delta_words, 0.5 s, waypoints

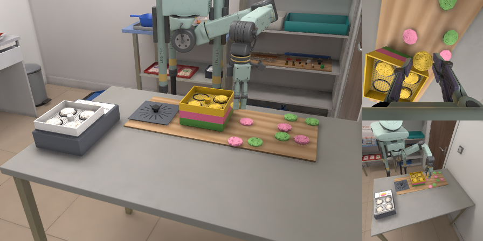R 191 529 1081, 0 100 0, 6 0 -100, 48. Base. Camera 656, -1 49 87, 100 2 0

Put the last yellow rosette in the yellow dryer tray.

R left 69 up 36 away 79 ccw 11 close 2 B500500500
